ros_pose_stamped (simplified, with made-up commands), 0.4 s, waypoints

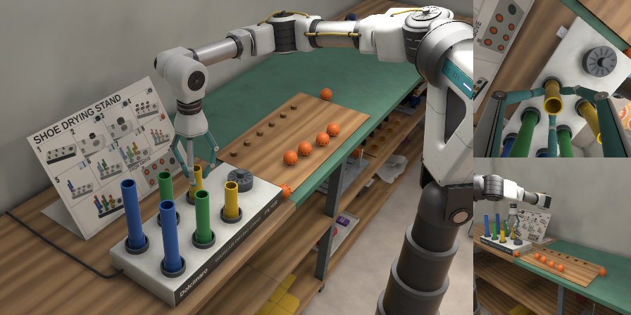R 560 -236 953, -2 2 -100, -77 63 3, 33, tips 0 -22 199, 20 12 199, -20 12 199. Base. Camera 578 773 1742, -10 -80 -58, -99 12 1
pose: {position: {x: 0.5599, y: -0.2364, z: 0.9530}, orientation: {x: 0.428, y: -0.904, z: -0.014, w: 0.006}}
gripper: {position: 0.0330}
thumb: {thumb_x: 0.0000, thumb_y: -0.0220, thumb_z: 0.1987}
index: {index_x: 0.0200, index_y: 0.0117, index_z: 0.1992}
middle: {middle_x: -0.0201, middle_y: 0.0123, middle_z: 0.1994}
base: {forward: 0.0000, left: 0.0000, turn_left: 0.000}

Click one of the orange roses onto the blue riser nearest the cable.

pose: {position: {x: 0.5602, y: -0.2370, z: 0.9530}, orientation: {x: 0.428, y: -0.904, z: -0.014, w: 0.006}}
gripper: {position: 0.0463}
thumb: {thumb_x: 0.0000, thumb_y: -0.0292, thumb_z: 0.1998}
index: {index_x: 0.0256, index_y: 0.0145, index_z: 0.1992}
middle: {middle_x: -0.0252, middle_y: 0.0151, middle_z: 0.1993}
base: {forward: 0.0002, left: -0.0002, turn_left: 0.001}
